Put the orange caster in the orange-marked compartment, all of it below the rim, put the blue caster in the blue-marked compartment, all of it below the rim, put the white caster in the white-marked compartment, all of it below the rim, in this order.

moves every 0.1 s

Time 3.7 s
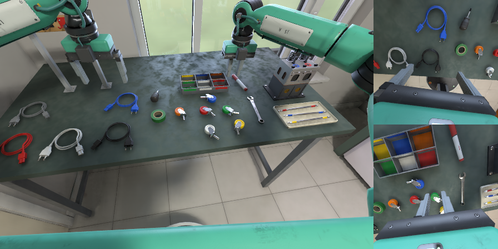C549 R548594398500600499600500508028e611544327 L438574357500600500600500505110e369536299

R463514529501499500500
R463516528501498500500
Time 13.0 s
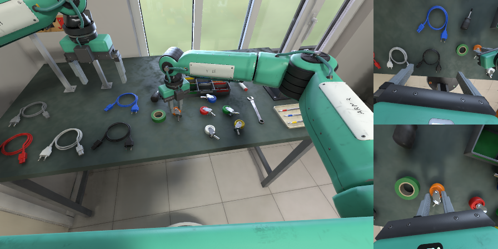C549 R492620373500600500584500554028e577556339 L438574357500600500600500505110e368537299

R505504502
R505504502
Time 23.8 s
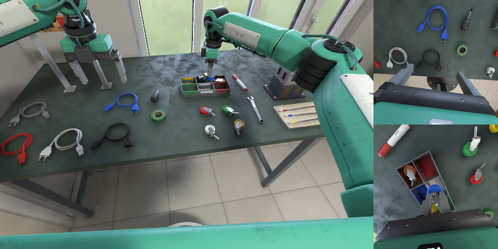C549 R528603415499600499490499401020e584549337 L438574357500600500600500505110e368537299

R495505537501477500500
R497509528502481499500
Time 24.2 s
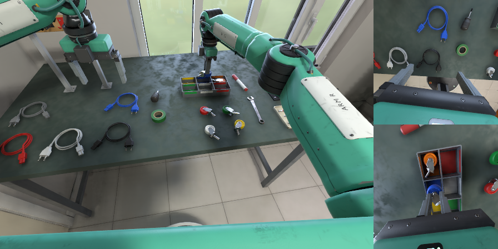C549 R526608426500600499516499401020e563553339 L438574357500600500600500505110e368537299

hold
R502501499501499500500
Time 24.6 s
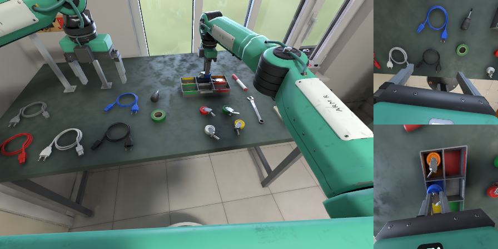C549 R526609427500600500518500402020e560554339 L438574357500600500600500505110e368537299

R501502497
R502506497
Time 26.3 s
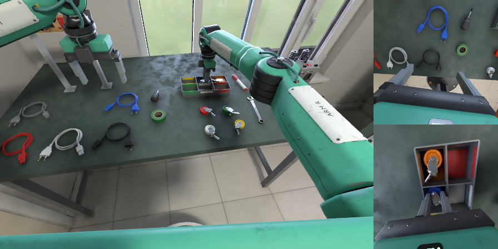C549 R527621427500600500518500402023e559560339 L438574357500600500600500505110e368537299

R501487498
R501477493500504500505
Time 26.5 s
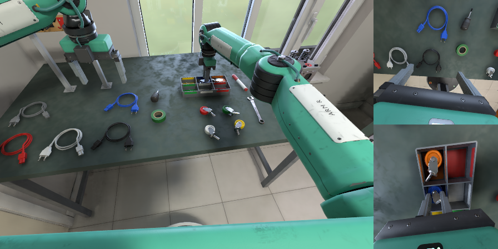C549 R527618427500600500517500402023e559559339 L438574357500600500600500505110e368537298

R501472482500511500500
R503474471500517500500
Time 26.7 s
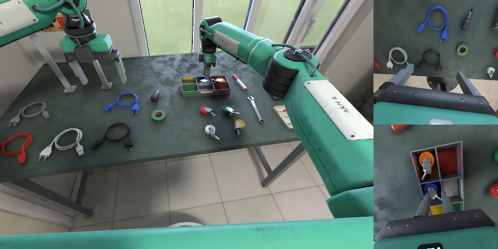C549 R527612423500600500508500400028e567556339 L438574357500600500600500505110e368537298

R502485460500522500500
R501495452500525501500
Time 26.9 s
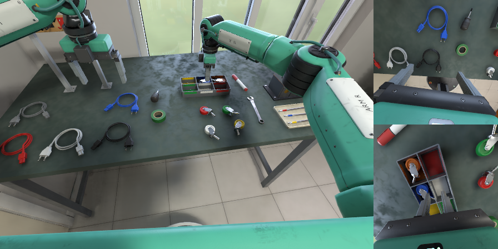C549 R527609414501600501491501400028e579553338 L438574357500600500600500505110e368537299

R501500448499528501500e547495490
R501500444499530501500
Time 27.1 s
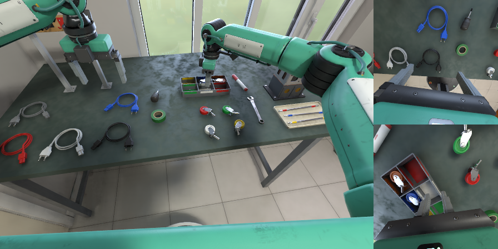C549 R527610403500600501470501405028e590552336 L438574357500600500600500505110e368537299

R500500444499530501500
R500501443499530500500
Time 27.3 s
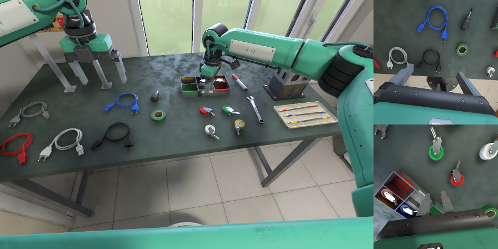C549 R527610391500600501450501414028e598550334 L438574357500600500600500505110e368537299

R500501444499530500500
R500501443499530501500
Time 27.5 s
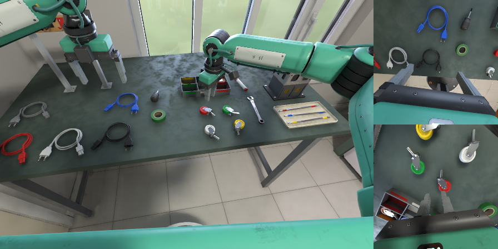C549 R527610379500600501432501427028e605550331 L438574357500600500600500505110e368537299

R500501444499530501500
R500500444499530500500e517495491
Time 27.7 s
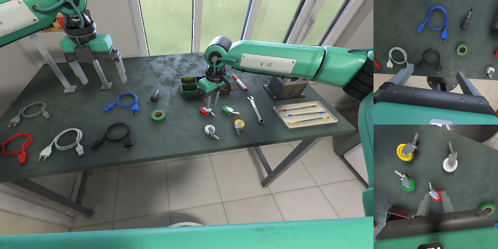C549 R527611367500600501417500444028e610550329 L438574357500600500600500505110e368537299

R500501447499529500500
R500502451499527500500
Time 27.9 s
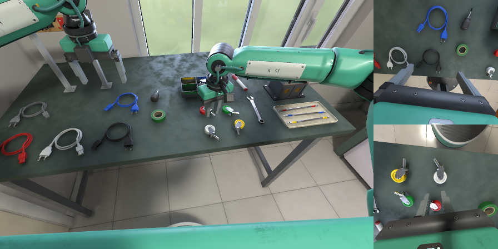C549 R527611357500600501407500462028e614548327 L438574357500600500600500505110e368537299

R500505461499520500500
R501507474499513500500
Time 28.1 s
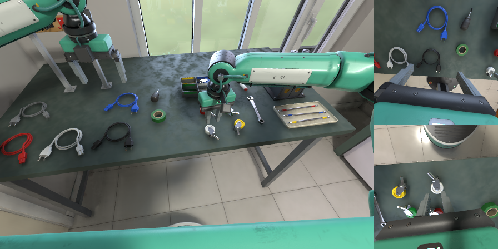C549 R527612349500600501403500474028e616548326 L438574357500600500600500505110e368537299

R501505487499507500500
R500502495
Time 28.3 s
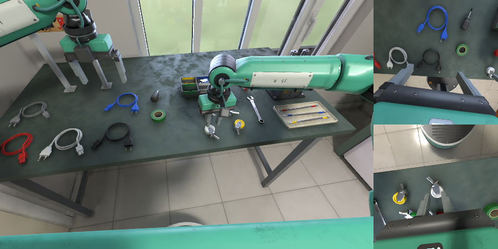C549 R527613348500600500402500478028e616549325 L438574357500600500600500505110e368537299

hold
hold
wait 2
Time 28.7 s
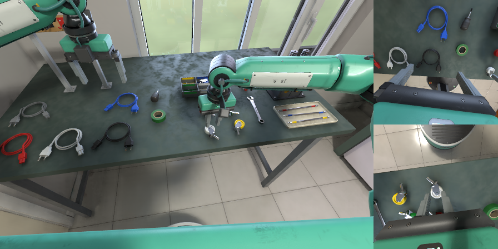C549 R527613347500600500402500478028e616549325 L438574357500600500600500505110e368537299

R500499500
R500499501
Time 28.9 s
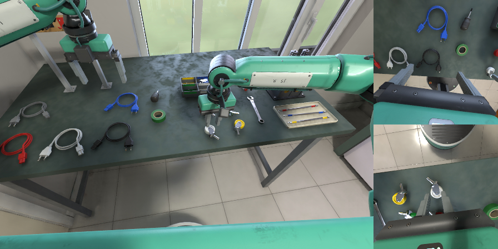C549 R527613348500600500402500478028e616549325 L438574357500600500600500505110e368537299

hold
hold
hold
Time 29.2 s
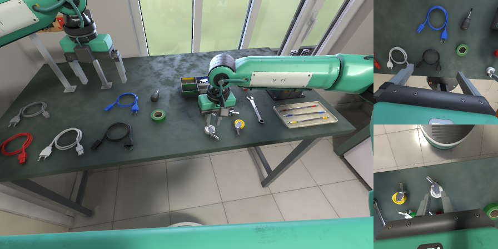C549 R527613348500600500402500478028e616549325 L438574357500600500600500505110e368537299

R501507499
R500514498
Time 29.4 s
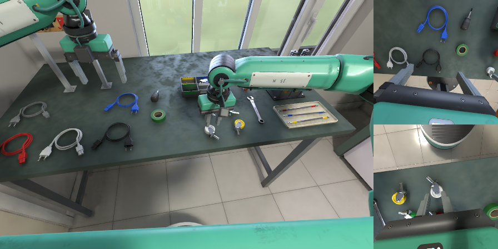C549 R527614348500600500402500478028e616550326 L438574357500600500600500505110e368537299

R500516498
R500513499
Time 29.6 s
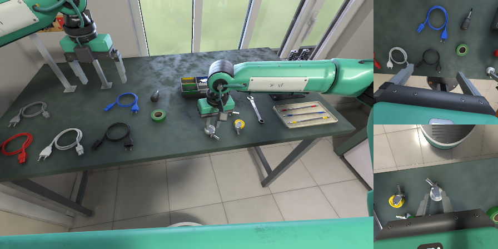C549 R527618348500600500402500478028e616552326 L438574357500600500600500505110e368537299

R500511499
R501507499
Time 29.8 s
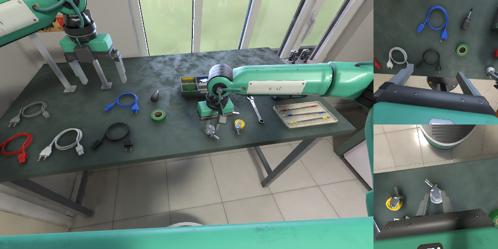C549 R526621348500600500402500478028e616553326 L438574357500600500600500505110e368537299

R501504499
hold
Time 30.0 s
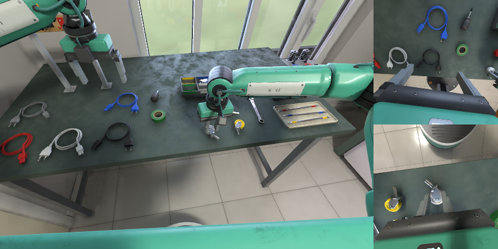C549 R527622348500600500402500478028e616554326 L438574357500600500600500505110e368537299

R500501499
R500501499500500500487
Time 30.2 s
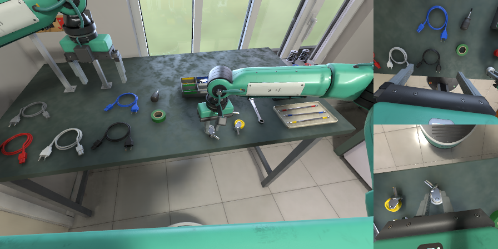C549 R527622348500600500402500478027e616554326 L438574357500600500600500505110e368537299

hold
hold
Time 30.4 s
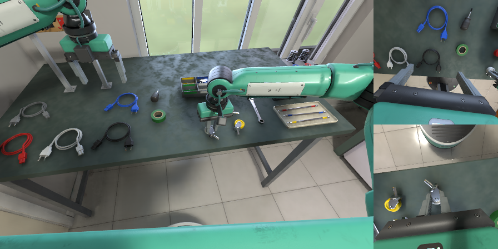C549 R527622348500600500402500478020e616554326 L438574357500600500600500505110e368537299

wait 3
R501492499
R501482499
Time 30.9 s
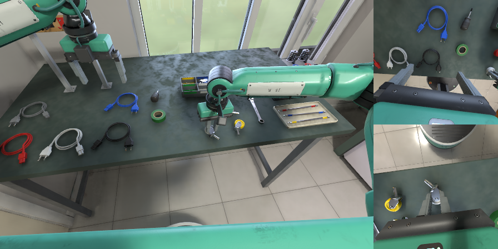C549 R527621348500600500402500478020e616553326 L438574357500600500600500505110e368537299

R500469500500496500500e500482499
R500461502500491500500
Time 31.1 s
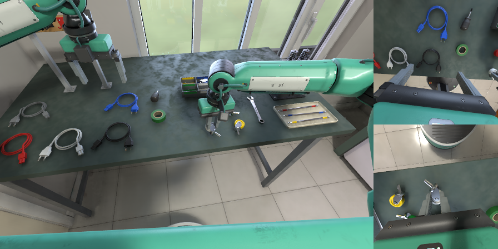C549 R527615348500600500403500476020e616550325 L438574357500600500600500505110e368537299

R499462512500483500500
R499470524500477500500
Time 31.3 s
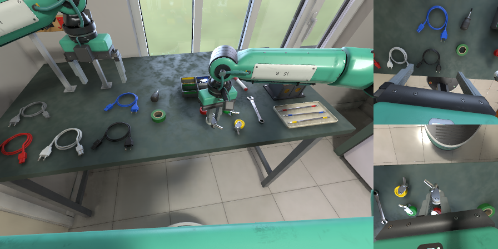C549 R527606350500600500406500465020e616546325 L438573357500600500600500505110e368537299

R499483535500474500500
R499494541500473500500
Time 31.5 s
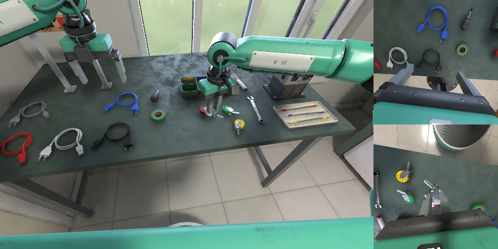C549 R526602357500600500415500447020e614545326 L438573357500600500600500505110e368537299

R499499542500473500500
R499500542501474500500
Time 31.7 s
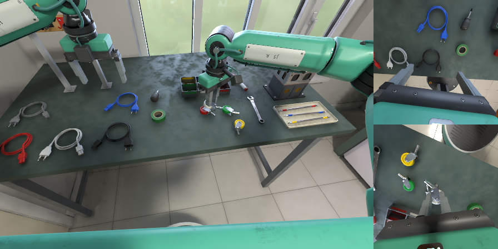C549 R526602367500600499427499431020e610546328 L438574357500600500600500505110e368537299

R499501542501474500500
R499501543501473500500
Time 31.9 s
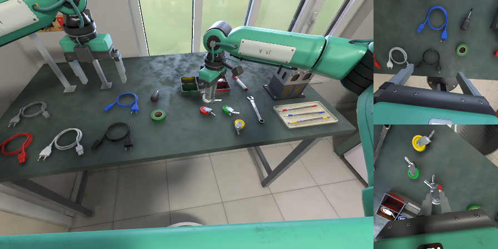C549 R525602376500600499442499418020e606547330 L438573357500600500600500505110e368537299

R499501543501473500500
R499501543501473500500
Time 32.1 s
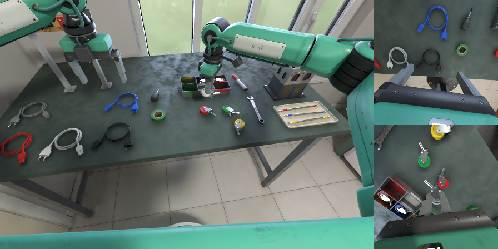C549 R525602385500600499460499409020e601548332 L438573357500600500600500505110e368537299

R499501543501474500500
R499502542501474500500
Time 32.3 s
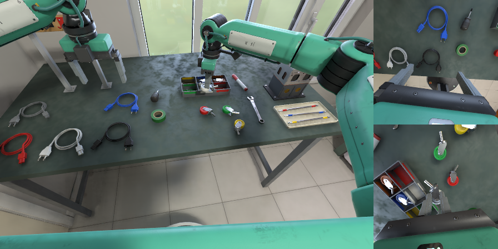C549 R525603395500600499478499402020e595549334 L438574357500600500600500505110e368537299

R499504541501474500500
R499507538501476500500
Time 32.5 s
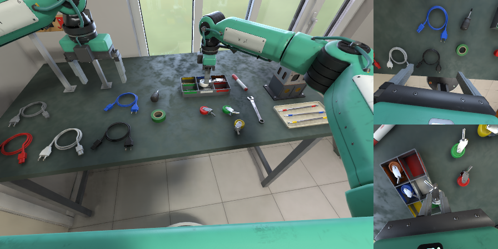C549 R524604404500600499498499400020e589550336 L438574357500600500600500505110e368537299

R499512527501480500500
R500515515501487500500
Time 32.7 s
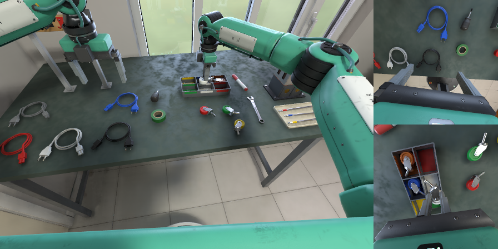C549 R524606410500600499513499401020e582551338 L438574357500600500600500505110e368536298

R501510505501493500500
hold
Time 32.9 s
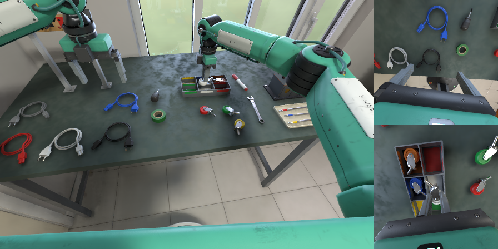C549 R524609412500600499519499402020e581553338 L438574357500600500600500505110e368536298

hold
hold
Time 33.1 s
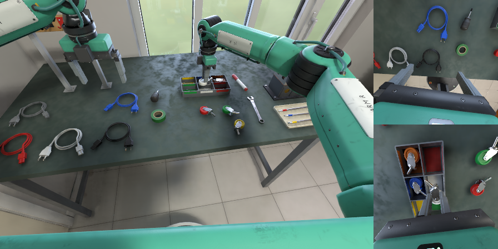C549 R524609412500600500519500402020e581553338 L438573357500600500600500505110e368537299

R500503500
R500506500
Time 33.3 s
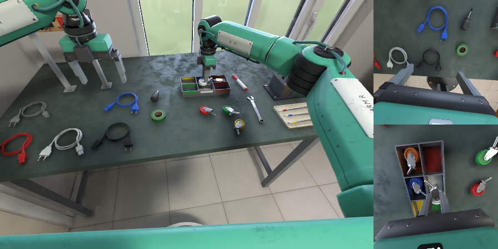C549 R524609412500600500519500402020e581553338 L438573357500600500600500505110e368537299

R500507499501498500500
R501507498501497500500
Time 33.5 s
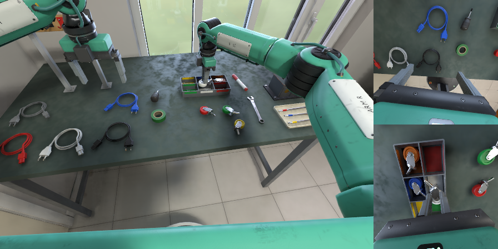C549 R524611412500600500520500402020e581554338 L438574357500600500600500505110e368537298

R501509498
R501511499
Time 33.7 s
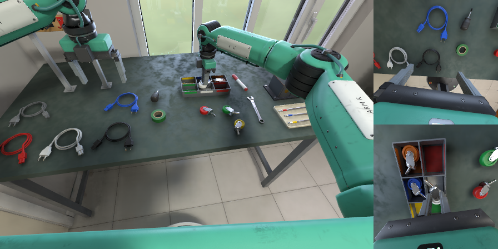C549 R524613412500600500522500402020e581555338 L438573357500600500600500505110e368537299

R500513499
R500514499
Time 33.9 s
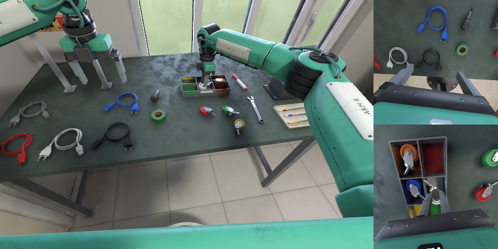C549 R524616412500600500522500402020e581556338 L438574357500600500600500505110e368537299

R501512499
R501508499
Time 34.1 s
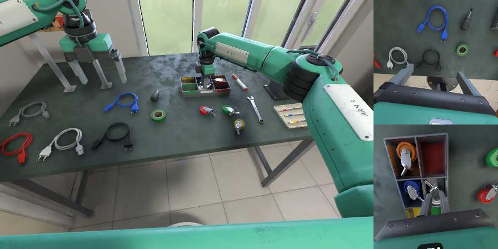C549 R524620412500600500522500402020e581558338 L438574357500600500600500505110e368537299

R501504498
hold
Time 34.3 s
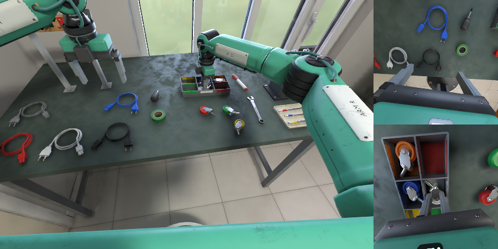C549 R524620412500600500522500402020e581559338 L438573357500600500600500505110e368537299

hold
hold
